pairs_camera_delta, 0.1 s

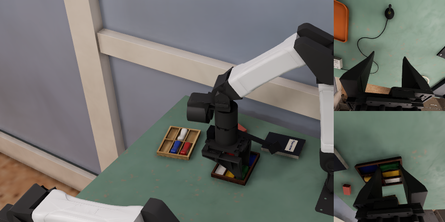R 198 152 1408, 8 80 60, -43 57 -70, 49. L -149 367 1021, 13 81 58, -43 57 -70, 75. Camera 1002, -9 -80 -60

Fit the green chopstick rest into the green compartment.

R: position x=+0 y=+0 z=+0 grip=+15
